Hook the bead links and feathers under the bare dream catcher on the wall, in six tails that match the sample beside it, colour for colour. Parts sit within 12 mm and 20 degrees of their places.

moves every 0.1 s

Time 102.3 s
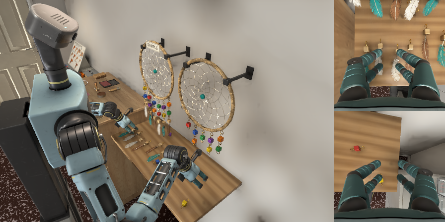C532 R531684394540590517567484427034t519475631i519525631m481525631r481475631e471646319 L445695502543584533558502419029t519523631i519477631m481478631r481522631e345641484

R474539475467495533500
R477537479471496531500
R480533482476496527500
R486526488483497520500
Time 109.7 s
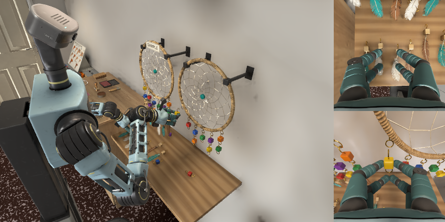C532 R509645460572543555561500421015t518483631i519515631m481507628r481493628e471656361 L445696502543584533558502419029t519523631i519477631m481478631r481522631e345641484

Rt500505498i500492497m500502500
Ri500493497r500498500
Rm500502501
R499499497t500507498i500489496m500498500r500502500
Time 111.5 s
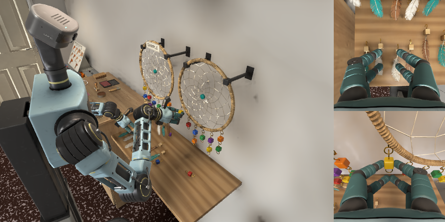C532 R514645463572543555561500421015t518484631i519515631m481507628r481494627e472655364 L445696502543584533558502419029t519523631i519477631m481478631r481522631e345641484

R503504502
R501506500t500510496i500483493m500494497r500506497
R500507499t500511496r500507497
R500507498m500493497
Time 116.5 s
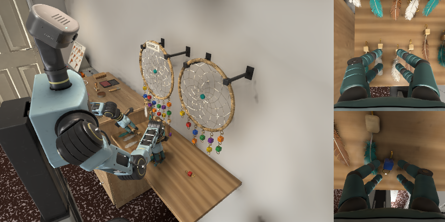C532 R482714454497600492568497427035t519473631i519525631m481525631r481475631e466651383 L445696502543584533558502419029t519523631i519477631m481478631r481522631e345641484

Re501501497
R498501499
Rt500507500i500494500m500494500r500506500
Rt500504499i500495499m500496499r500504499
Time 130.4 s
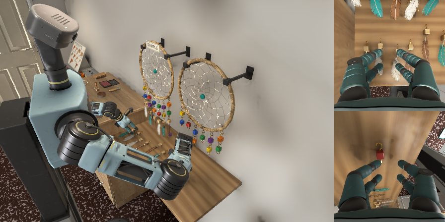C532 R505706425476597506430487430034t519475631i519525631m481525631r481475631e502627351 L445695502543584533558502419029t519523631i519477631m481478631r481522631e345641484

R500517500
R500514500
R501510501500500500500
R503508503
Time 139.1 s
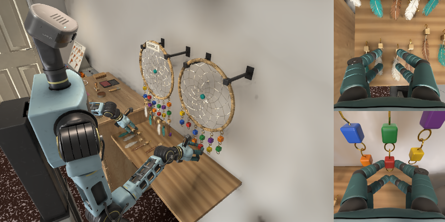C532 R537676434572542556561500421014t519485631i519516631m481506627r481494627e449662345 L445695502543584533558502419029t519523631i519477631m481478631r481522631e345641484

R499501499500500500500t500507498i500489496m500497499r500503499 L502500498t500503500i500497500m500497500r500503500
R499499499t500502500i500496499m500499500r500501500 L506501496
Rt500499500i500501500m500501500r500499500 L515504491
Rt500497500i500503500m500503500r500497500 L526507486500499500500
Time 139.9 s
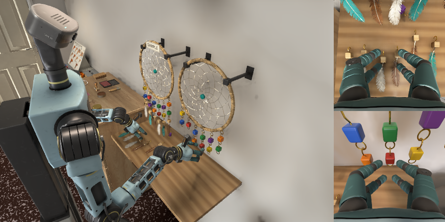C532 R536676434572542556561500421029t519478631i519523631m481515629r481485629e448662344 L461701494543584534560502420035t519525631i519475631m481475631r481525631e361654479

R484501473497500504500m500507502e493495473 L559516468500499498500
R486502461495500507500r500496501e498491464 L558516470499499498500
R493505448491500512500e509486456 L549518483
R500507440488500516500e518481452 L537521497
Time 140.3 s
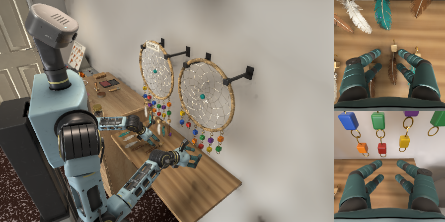C532 R531677422569549553561500421029t519478631i519523631m481521631r481479631e446660333 L480706486543583534561501421035t519525631i519475631m481475631r481525631e380661472

R504506440487500517500m500501500r500499500 L522522506
R505505446487500516500 L512521508t500495500i500506500m500506500r500494500
R503503461490500512500 L504515506
R502502475494500508500 Lt500495500
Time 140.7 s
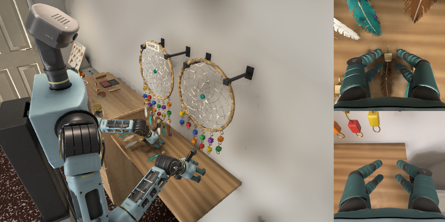C532 R533680406560566546561500421029t519478631i519523631m481522631r481478631e453653321 L486713488544583534561500421030t519523631i519477631m481477631r481523631e386661472

R501500487497500504500 Lt500495500i500506500m500506500r500494500
Lt500495500i500506500m500506500r500494500
L499501500t500495500i500506500r500494500
Lt500495500i500506500m500506500r500494500
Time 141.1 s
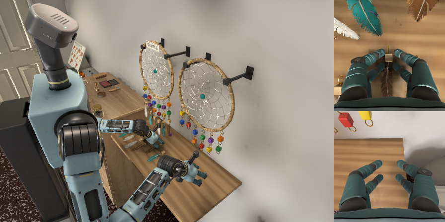C532 R533680401556570543561500421029t519478631i519523631m481522631r481478631e454652319 L486714488544583534561500421016t519516631i519484631m481483632r481515631e386661472

Lt500495500i500506500m500506500r500494500
Lt500495500m500506500
Lt500497499i500505498m500506498r500495498
L498501499t500490496i500515493m500517493r500485493
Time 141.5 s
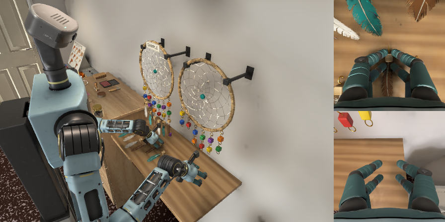C532 R533680401556570543561500421029t519478631i519523631m481522631r481478631e454652319 L486714488544583534561500421005t519511631i519490631m481486632r481510631e386661472

L492501494t500499500i500501500m500504499r500500499
L485499489i500497502m500501501r500503502
R498499500 L478499485r500505503
L475499483i500497501m500499501r500504502
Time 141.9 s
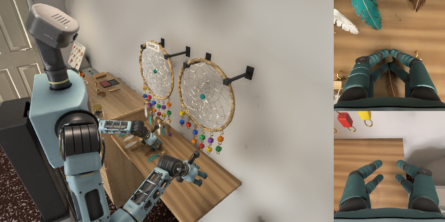C532 R534680401556570543561500421029t519478631i519523631m481522631r481478631e454652319 L484714486544583534561500421001t519509631i519492631m481491630r481508630e382662470

L473499482r500501500e477498495
L474499482e477497496
L478499484e481497496
L483499488t500506500i500494500m500494500r500505500e486498496
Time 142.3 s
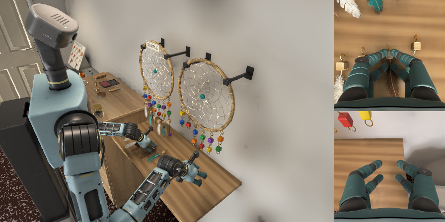C532 R533680401556570543561500421029t519478631i519523631m481522631r481478631e454652319 L476713480544583534561500421003t519510631i519490631m481491631r481510631e375661469

L489500493t500516500i500485500m500484500r500515500
L494500497
Lt500510500
hold
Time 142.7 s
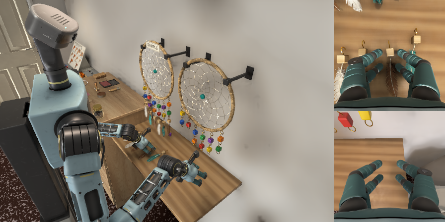C532 R534680401556570543561500421029t519478631i519523631m481522631r481478631e454652319 L472714477544583534561500421029t519524631i519478631m481478631r481522631e372660468

hold
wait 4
L499499500
L499495500
L499488500
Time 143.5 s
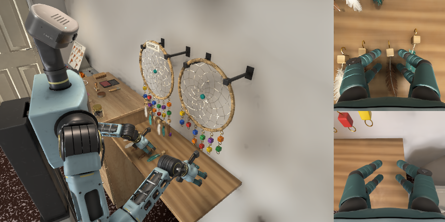C532 R534680401556570543561500421029t519478631i519523631m481522631r481478631e454652319 L472713477544583534561500421034t519525631i519475631m481475631r481525631e373660468

L499477500
L499469500
L499467500
L499473500e502500503
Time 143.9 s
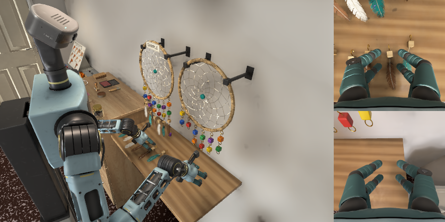C532 R534680401556570543561500421029t519478631i519523631m481522631r481478631e454652319 L472704477544583534561500421034t519525631i519475631m481475631r481525631e372660468

L499483500
hold
hold
hold
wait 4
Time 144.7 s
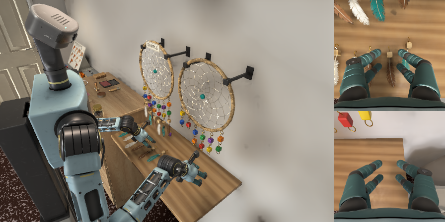C532 R534680401556570543561500421029t519478631i519523631m481522631r481478631e454652319 L472701477544583534561500421034t519525631i519475631m481475631r481525631e372660469

R498499501 L499500501
hold
hold
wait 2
L499499499e502498511
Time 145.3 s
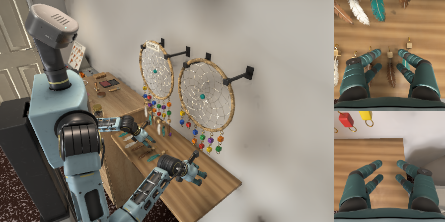C532 R533680402556570543561500421029t519478631i519523631m481522631r481478631e454652319 L472701478544583534561500421034t519525631i519475631m481475631r481525631e373660469

Le506495531
Le512490549
R499500500 Le517485558
L499500501500500500500e520481558
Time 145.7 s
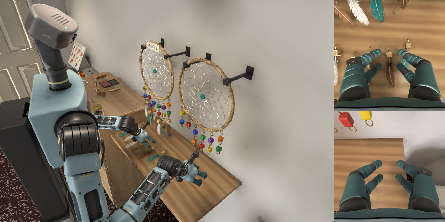C532 R533680401556570543561500421029t519478631i519523631m481522631r481478631e454652319 L473701477544583534561500421034t519525631i519475631m481475631r481525631e375658481

Le523478554
L498500501e519481541
Le512487525
hold
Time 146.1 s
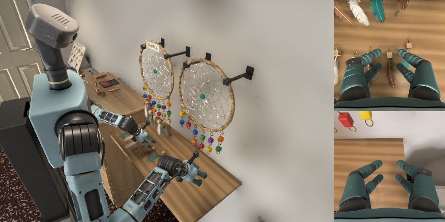C532 R533680402556570543561500421029t519478631i519523631m481522631r481478631e454652319 L473701478544583534561500421034t519525631i519475631m481475631r481525631e381652496

hold
L499499500
hold
hold
L500500498500499500500
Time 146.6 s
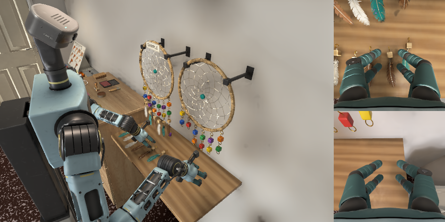C532 R533680401556570543561500421029t519478631i519523631m481522631r481478631e454652319 L472701478544583534561500421034t519525631i519475631m481475631r481525631e382651496

L502502494500497500500e502509486
L510505486500493500500e508519468
L519509478500488500500e516527447
L533513473500483500500e530529428
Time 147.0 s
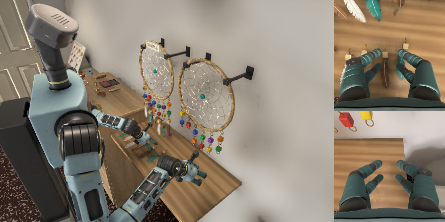C532 R533680402556570543561500421029t519478631i519523631m481522631r481478631e454652319 L476703474541583538568500426034t519525631i519475631m481475631r481525631e384656488

L544516474501481500500e540523419
L541519486501485500500e536514431
L531521501e524506451
L518523510500497499500e510502470
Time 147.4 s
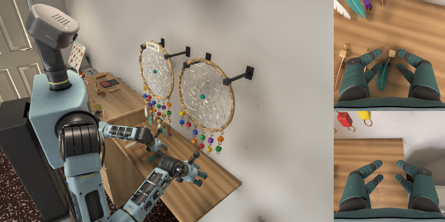C532 R534680401556570543561500421029t519478631i519523631m481522631r481478631e454652319 L489709470534583544578501438034t519525631i519475631m481475631r481525631e396662466

L509521511e504500483
L503515507
hold
hold
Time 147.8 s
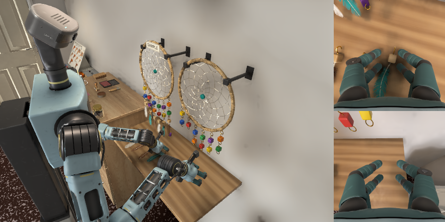C532 R533680401556570543561500421029t519478631i519523631m481522631r481478631e454652319 L491714472534583544579500438034t519525631i519475631m481475631r481525631e397662462

Lt500495500i500505500m500505500r500495500
hold
Lt500495500i500505500r500495500
Lt500495500i500505500m500505500r500495500
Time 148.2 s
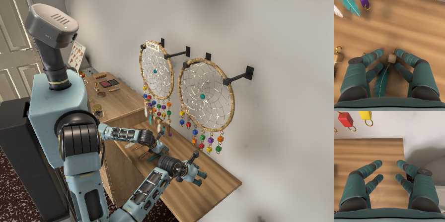C532 R533680401556570543561500421029t519478631i519523631m481522631r481478631e454652319 L491714472535583544578500438024t519520631i519480631m481478631r481520631e397662462

Lt500495500i500505500m500505500r500495500
Lt500495500i500505500m500505500r500495500
Lt500495500i500505500m500506500r500495500
Lt500495500i500505500m500506500r500495500
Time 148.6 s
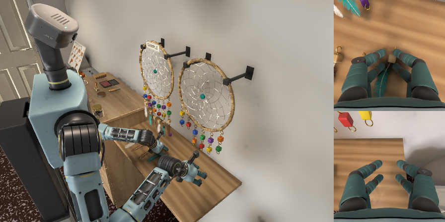C532 R533680401556570543561500421029t519478631i519523631m481522631r481478631e454652319 L491714472535583544578500438012t519514631i519485631m481482631r481515631e397662462

Lt500495500i500505500m500506500r500495500
Li500504500m500506500r500496500
Lt500499500i500501500m500502500r500499500
Lt500495498i500508497m500509497r500493497
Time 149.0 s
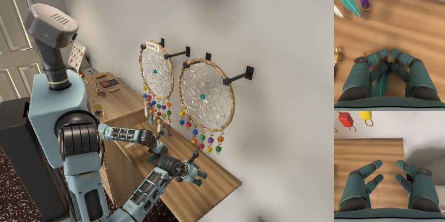C532 R533680401556570543561500421029t519478631i519523631m481522631r481478631e454652319 L491714472535583544578500438005t519510631i519489631m481486632r481511631e397662462

Lt500499500i500501500m500504499r500499500
Lm500504499
Lt500502501m500500501
hold
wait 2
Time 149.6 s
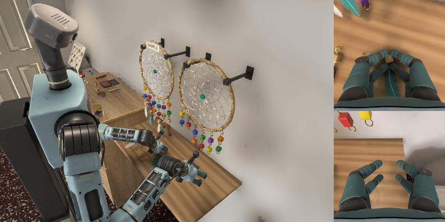C532 R533680401556570543561500421029t519478631i519523631m481522631r481478631e454652319 L491714472535583544578500438003t519510631i519491631m481491631r481510631e397662462

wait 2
L498500499
L493500494m500499500
L488499487
L483499481
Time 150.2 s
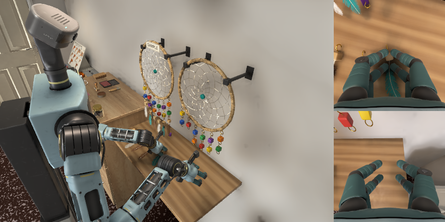C532 R534680401556570543561500421029t519478631i519523631m481522631r481478631e454652319 L490714471535583544578500438003t519510631i519491631m481491631r481510631e395662461

L481499478m500499501
L483499481e486501484
L487499485t500506500i500494500m500494500r500506500e489500483
L492499492t500515500i500484500m500485500r500515500e493500487
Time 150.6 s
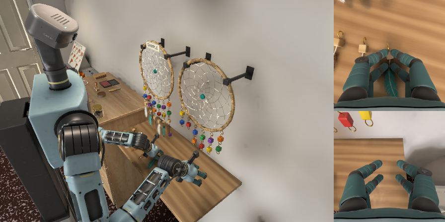C532 R533680401556570543561500421029t519478631i519523631m481522631r481478631e454652319 L484713464535583544578500438005t519511631i519490631m481489632r481511631e391663457

hold
Lt500510500r500511500
hold
hold
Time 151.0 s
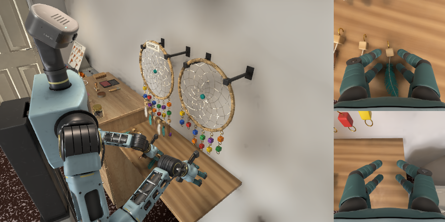C532 R533680401556570543561500421029t519478631i519523631m481522631r481478631e454652319 L484714463535583544578500438033t519525631i519475631m481475632r481525631e390663455

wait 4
L499499500
L499495500
L499488500
L499477500
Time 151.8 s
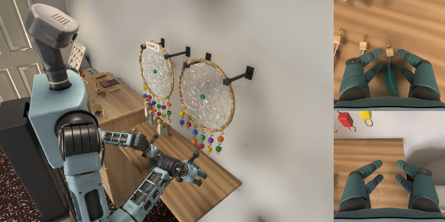C532 R533680401556570543561500421029t519478631i519523631m481522631r481478631e454652319 L484712463535583544578500438034t519525631i519475631m481475632r481525631e390663455

L499468501
L499467501
L499473501
L499483501
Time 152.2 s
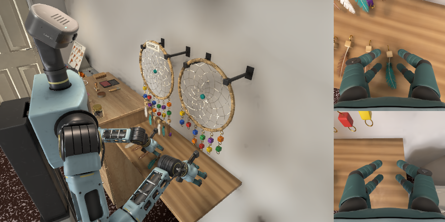C532 R533680401556570543561500421029t519478631i519523631m481522631r481478631e454652319 L484702463535583544578500438034t519525631i519475631m481475632r481525631e390663454

hold
hold
hold
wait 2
Le498499487
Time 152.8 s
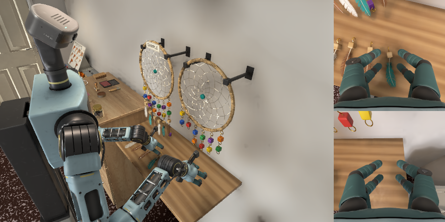C532 R533680401556570543561500421029t519478631i519523631m481522631r481478631e454652319 L484700463535583544578500438034t519525631i519475631m481475632r481525631e390663454

Le497498478
hold
hold
hold
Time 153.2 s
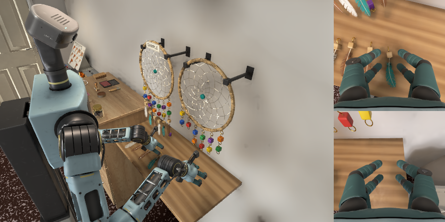C532 R533680401556570543561500421029t519478631i519523631m481522631r481478631e454652319 L484700463535583544578500438034t519525631i519475631m481475632r481525631e389662448

hold
hold
L499503500497499502500
L501509500491497505500e512501510
L503514500484494509500e522501522
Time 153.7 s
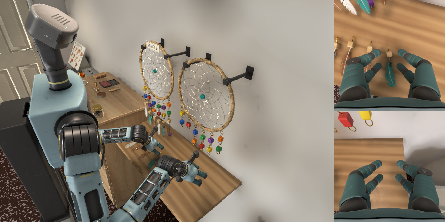C532 R533680401556570543561500421029t519478631i519523631m481522631r481478631e454652319 L484702463533585542579500439034t519525631i519475631m481475632r481525631e390662448

L504516501477492513500e532500534
L503512502473490517500e538497540
L502503503472490519500e540494542
L501494504474491518500e538491540
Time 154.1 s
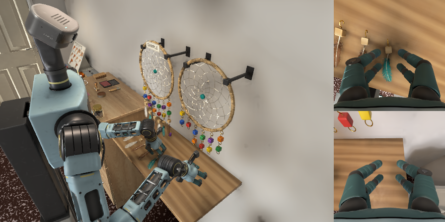C532 R534680401556570543561500421029t519478631i519523631m481522631r481478631e454652319 L485707463515597520585498448034t519525631i519475631m481475632r481525631e401662460

L500488504479494515500e530490532
L499488503485496510500e520492521
Le511495511
hold
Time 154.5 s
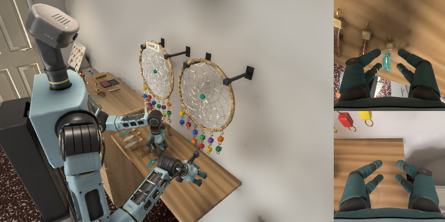C532 R533680401556570543561500421029t519478631i519523631m481522631r481478631e454652319 L485703463501600501588500453034t519525631i519475631m481475632r481525631e408659469

hold
hold
L499508500500500501500t500497500i500502500m500503500r500498500
L500516499t500496499i500505499m500506498r500495499
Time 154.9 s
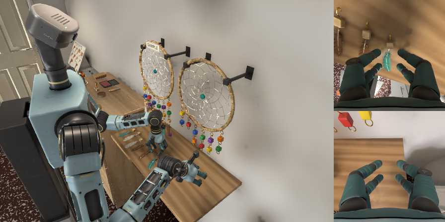C532 R533680401556570543561500421029t519478631i519523631m481522631r481478631e454652319 L485704463500600500588500453032t519524631i519475631m481476632r481525631e409659469

L500522499t500491497i500514496m500515495r500486496
L499524499t500496499i500505499m500506498r500495499
L499522500t500502501i500498501m500497501r500502501
L498520500
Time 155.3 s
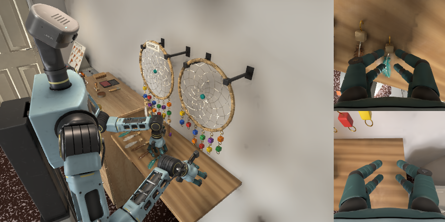C532 R533680401556570543561500421029t519478631i519523631m481522631r481478631e454652319 L485712463499600500588501453023t519520630i519481630m481482630r481519630e409659468

L499515500
L499512500
L499507500
hold
